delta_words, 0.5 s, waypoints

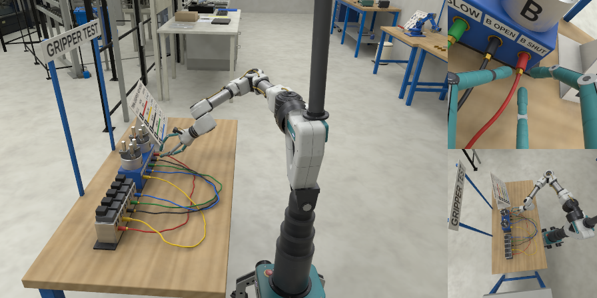R -288 855 1467, -75 64 18, 17 -7 98, 28, tips 0 -23 200, 17 9 200, -16 9 200. Base. Camera 917, 1 49 87, 100 -1 0

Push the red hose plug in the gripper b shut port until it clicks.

R right 65 up 72 near 4 tipnear 3 ccw 3 tipright 6 open 44t500481500i520512500m479511500 B500500500
